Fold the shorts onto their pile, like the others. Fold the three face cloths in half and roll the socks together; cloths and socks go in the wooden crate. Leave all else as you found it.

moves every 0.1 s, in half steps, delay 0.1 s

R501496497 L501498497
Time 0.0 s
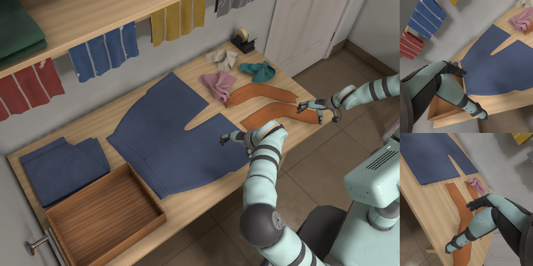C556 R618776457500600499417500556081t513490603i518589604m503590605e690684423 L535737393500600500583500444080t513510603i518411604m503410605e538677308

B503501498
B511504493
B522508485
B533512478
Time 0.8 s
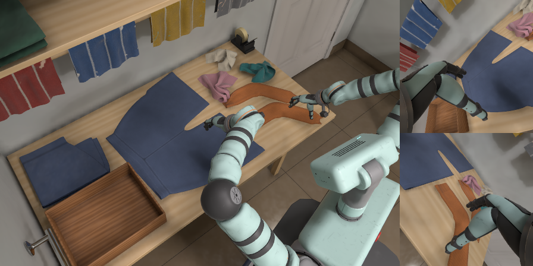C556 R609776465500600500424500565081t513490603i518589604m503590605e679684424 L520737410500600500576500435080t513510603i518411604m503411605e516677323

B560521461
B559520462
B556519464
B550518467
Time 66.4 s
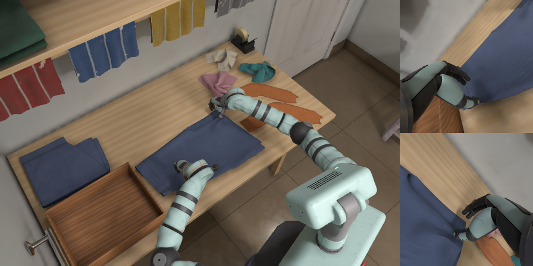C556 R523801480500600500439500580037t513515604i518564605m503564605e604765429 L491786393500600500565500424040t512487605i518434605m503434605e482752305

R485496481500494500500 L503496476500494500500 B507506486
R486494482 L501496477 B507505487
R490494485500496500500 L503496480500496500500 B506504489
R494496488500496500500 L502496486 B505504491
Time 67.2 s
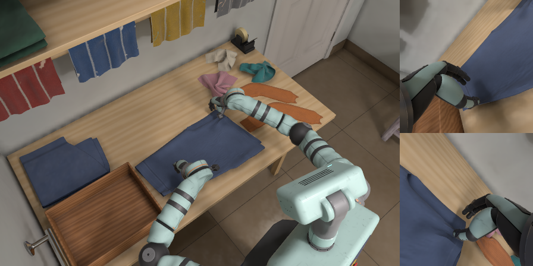C556 R523801480500600500440500580037t513515604i518564605m503564605e603766428 L491786393500600500565500424040t512487605i518434605m503434605e474752308

hold
hold
hold
hold
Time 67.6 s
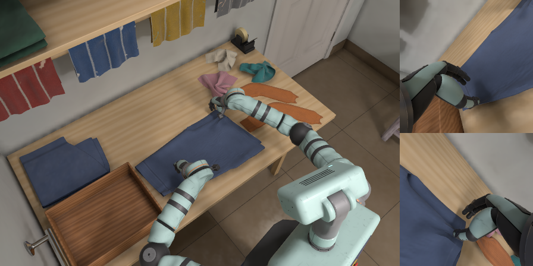C556 R523801480500600500440500580037t513515604i518564605m503564605e603765428 L491786393500600500565500424040t512487605i518434605m503434605e474752308

hold
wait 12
L493484486499498498500
L483472473495494496500
L479466464495492494500
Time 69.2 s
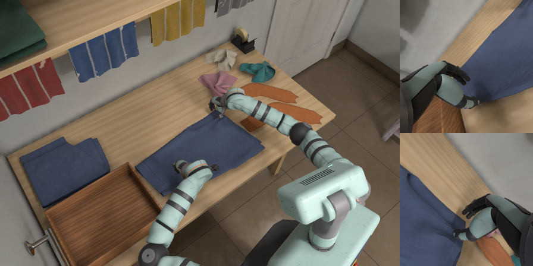C556 R523801481500600500440500580037t513515604i518564605m503564605e603766428 L490784392501600499565499424040t512487605i518434605m503434605e473752307

L479464459495492494500
L478460453492492493500
L478460449491490491500
L479462443491490491500
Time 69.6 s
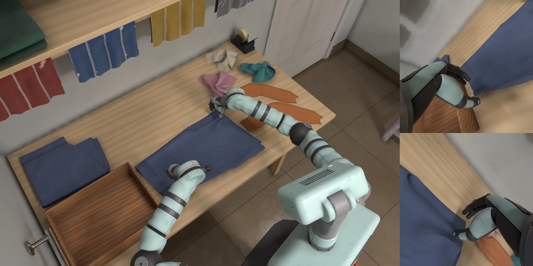C556 R523801480500600500440500580037t513515604i518564605m503564605e603765428 L485776382506600494570492429040t512487605i518435605m503434605e469745301

L480464440491490491500
L481468438490488489500
L482472435488488486500
L484474434487488484500
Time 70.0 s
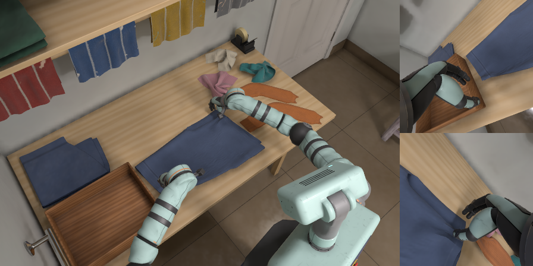C556 R523801480500600500440500580037t513515604i518564605m503564605e603765428 L481769369515598489575481436040t512487605i518435605m503434605e466737291

L487478432487488484500
L491482430486488482500
L494484433486490482500
L497486438488490486500e500486457
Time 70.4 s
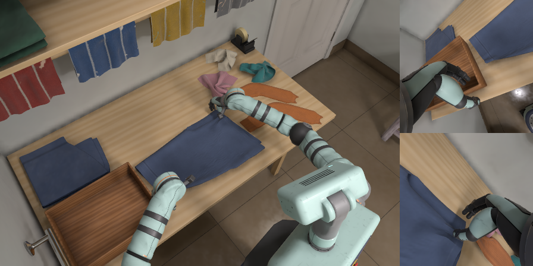C556 R523801480500600500440500580037t513515604i518564605m503564605e603765428 L478765354528594481577466445040t512487605i518435605m503434605e464730279

L499488442489490488500
L500492448491492487500
L500494457492494489500
L502496474
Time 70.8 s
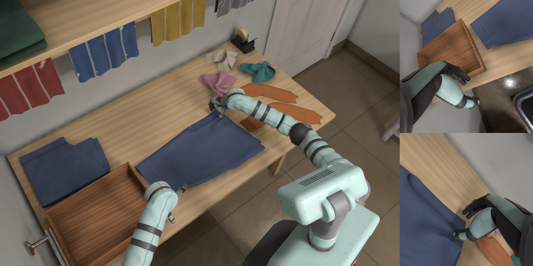C556 R523801480500600500440500580037t513515604i518564605m503564605e603766428 L478763342539589477576455453040t512487605i518435605m503434605e465726269

L503498492
hold
hold
hold
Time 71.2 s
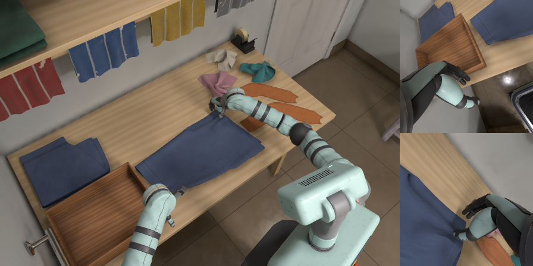C556 R523801480500600500440500580037t513515604i518564605m503564605e603766428 L478763340540588476576453454040t512487605i518435605m503434605e465725266

hold
hold
L504498498
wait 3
R503496496
R504496495 B502500500
R507496492 B504499500
